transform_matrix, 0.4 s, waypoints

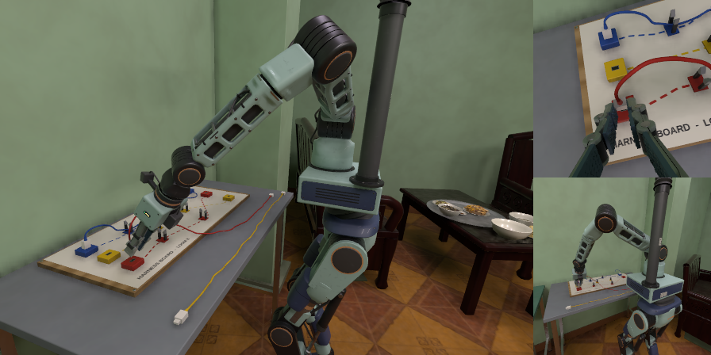R 447 420 80, 59 1 -81, 2 -100 0, 17. Base. Camera -54 883 456, 31 -90 -29, -94 -34 4
matrix: 0.810 0.020 0.586 0.447 0.019 -1.000 0.008 0.420 0.586 0.005 -0.811 0.080; gripper: 0.017
base: 0.000 0.000 0.000

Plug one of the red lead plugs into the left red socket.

matrix: 0.800 0.038 0.598 0.447 0.027 -0.999 0.027 0.419 0.599 -0.006 -0.801 0.068; gripper: 0.000
